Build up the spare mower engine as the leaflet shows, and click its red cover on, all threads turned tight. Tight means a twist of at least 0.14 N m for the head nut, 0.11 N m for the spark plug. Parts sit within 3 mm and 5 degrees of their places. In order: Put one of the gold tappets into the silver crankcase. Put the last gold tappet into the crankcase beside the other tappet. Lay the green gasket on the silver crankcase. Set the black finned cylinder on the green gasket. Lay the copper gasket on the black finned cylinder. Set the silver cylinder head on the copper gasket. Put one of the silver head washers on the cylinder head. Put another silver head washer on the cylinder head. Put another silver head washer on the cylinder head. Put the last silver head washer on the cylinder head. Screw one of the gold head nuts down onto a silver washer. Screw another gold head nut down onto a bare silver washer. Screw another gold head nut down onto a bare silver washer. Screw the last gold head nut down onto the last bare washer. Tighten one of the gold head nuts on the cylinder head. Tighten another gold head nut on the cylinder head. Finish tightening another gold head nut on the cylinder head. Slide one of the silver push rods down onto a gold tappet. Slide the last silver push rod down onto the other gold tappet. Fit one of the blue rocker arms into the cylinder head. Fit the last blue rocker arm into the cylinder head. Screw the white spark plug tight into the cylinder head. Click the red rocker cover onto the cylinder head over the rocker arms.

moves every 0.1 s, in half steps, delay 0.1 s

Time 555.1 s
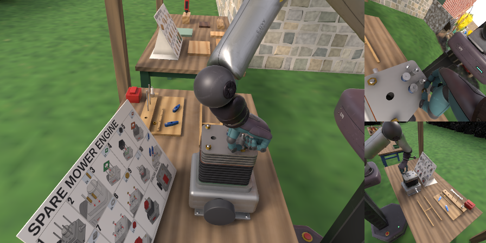C536 R541601368500600501596500527002t517534606i519558608m506543572r490540563l479539557e559495409

R498498503500570500500t501509496m500500497l501501498
R498498503500534500500m500500497r500500497l501501498
Rm500500497r500500497l500500498
hold
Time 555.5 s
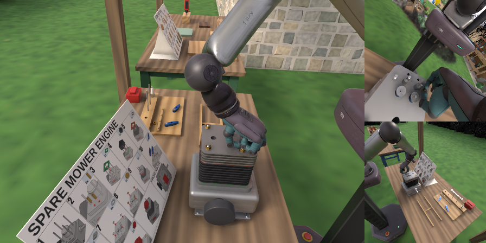C536 R541601368501600500598499480001t518534606i518559609m506543568r490540560l479540555e564495414

Rm500500497r500501498l500500498
R500500503499492502500t500506497i502492496m500500498
R500500503499454502500t500502499i501497499m500500501r500500501l500500501
R502500504500412500500t500498500i500501500
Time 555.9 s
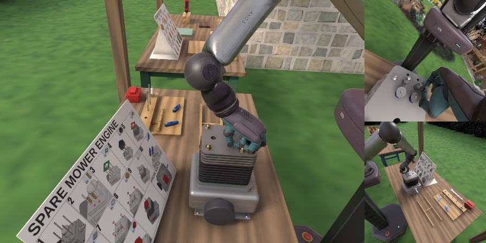C536 R541601368501600500598499479001t518535606i518559609m506543565r491541558l479540553e564495415

R503500502502380501500t500497500i499503500
R504500501502368501500
R506498499500362500500t500499500
R504496501500372500500m500500503r500500502l500500502e484486460
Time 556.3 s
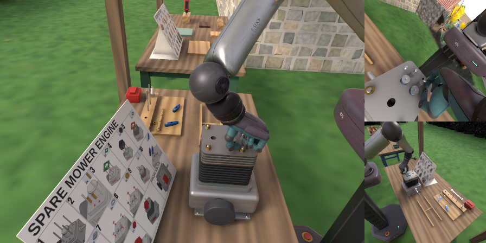C536 R541602368500600500595500532004t518533606i518561609m506543567r491540559l479540554e559495408

R503498500501408498500i500500499m500500505r500500504l501499503
Rm500500506l501498503
Rm500500502r499501503l500499503
Rm500501503r499500503l500500503
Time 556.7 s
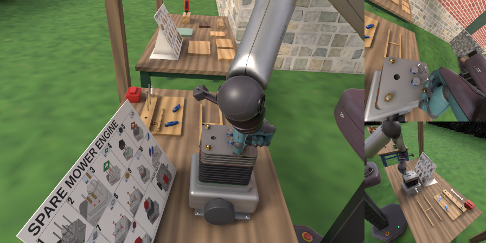C536 R541601368500600500562500579004t518533606i518562609m506543571r491540563l479539557e557493403

hold
hold
R502496504499504502500t500505500i501494499
R500496503499514502500
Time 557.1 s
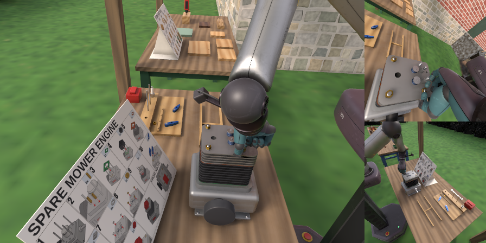C536 R541602368500600500560499580005t518533606i518562609m506543573r490540566l478539560e557493403

R500496503500550500500i501494499
R500498503502588501500i501494500
R499502502500618500500t500500498i500497498
R499502502500630500500t501504497i501494496m500500498r500501498l500500498e523518551
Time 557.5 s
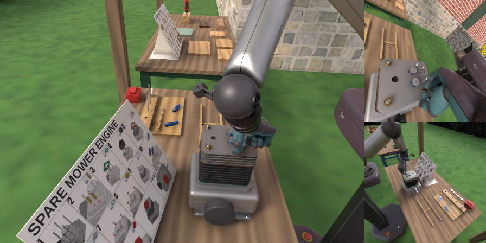C536 R541601368500600500570500572001t517534607i519558609m506544574r490540566l479539560e557493404

R497502500500636500500t502508495i502491494m500500497r500500497l501500497
R497500500500630500500t502509495i502491494m500500497
R496500502500596500500t502510495i502490494m500500497r500500497l501501497
R498498503498556499500i501489494m500500497r500500497
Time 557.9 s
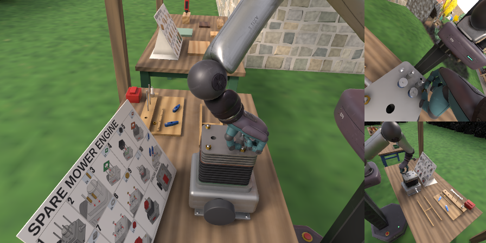C536 R541601368500600501600500502001t517534606i519558609m506544571r490540563l479539557e562495412

Rm500500497l500500498
Rm500500497r500500497l500500498
hold
Rm500500497r500501497l500501498
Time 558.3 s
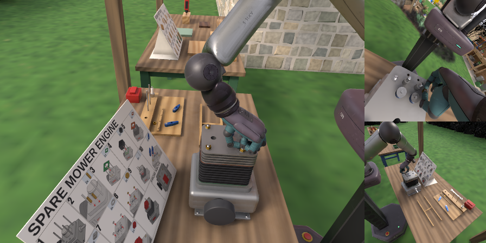C536 R541601368501600500598499479001t517534606i518558609m506544568r490540561l479540555e564496415

R499500502500478503500t501505498i501494497m500500499r500500499l500500499
R500500500500436503500t500499500i500499500m500500501r500500501l500500501
R502500501502396501500t500498500i500502500m500500502
R502500501500370500500t500495501i500504500
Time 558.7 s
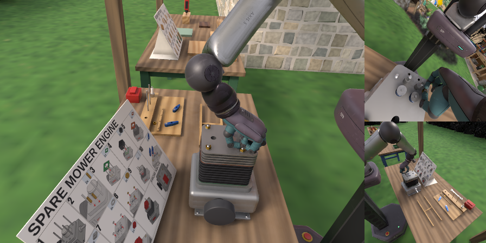C536 R541601368500600500599500490001t517534606i518558609m506544566r490540558l478540553e563495413

R503500500501360498500t500497500r500500501
R504498501500356500500t500499500i499504500m500500501r500500501l501499501e477486452
R504498501500380500500i499502499m500500504r500500502l501499502
R504498501502422501500i500500499m500499505l500499504
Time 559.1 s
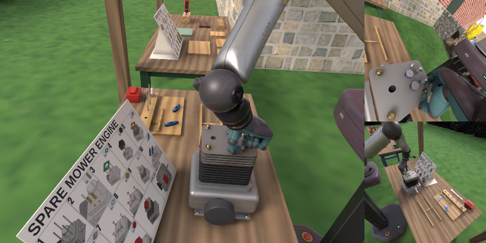C536 R541602368500600500580500559007t517531606i518562609m506544567r490540560l478540554e558494405

R502498501m500500505r500500502
Rt501500500r500500504l500500503
Rm500500502
R499496504501500498500r500500503
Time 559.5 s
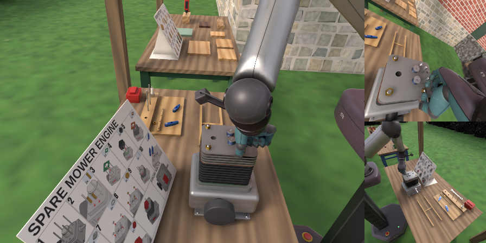C536 R541602368500600500556500583006t517531606i518562609m507543573r490540563l478539558e557493402

hold
hold
hold
Rt500501500i500498499
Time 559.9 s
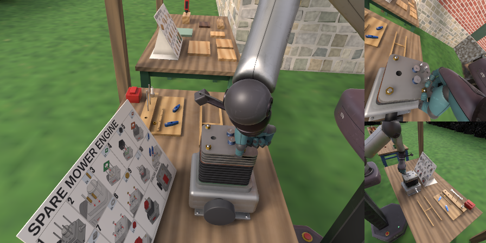C536 R541602368500600500555500583006t518531606i518562608m507543574r490540566l478539559e557493402

Rt500505500i501494499
hold
Ri501494500m499501501
R499498504i501495500
Rt500503499i501494499
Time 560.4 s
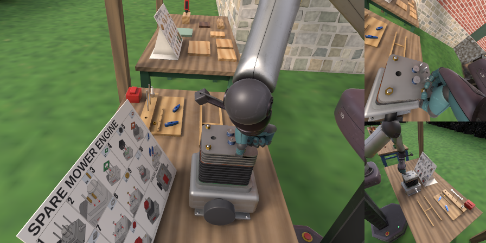C536 R541601368500600501555499583001t518534607i519558609m507543574r490540566l478539559e557493402

Rt500500498i500497498
Rt501511494i502489493m500499498r500501498l501500499
Rt500506499i500495499m500499499r500501500l501500500
Ri500495499
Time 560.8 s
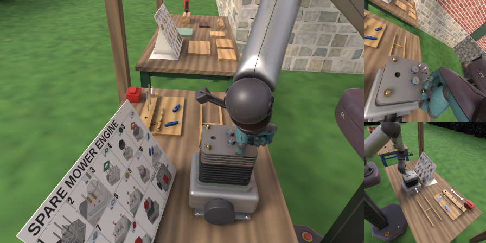C536 R542601368500600501556499583002t518533607i519556609m506545575r490540566l478539559e557492402

Rt500505497i500493496m500500499
Rt502513492i503486489m500500497r500500497l500501498
Rt503520486i505479483l501500497
R496504502499520502500t503521486i505479483m500500497l501500497
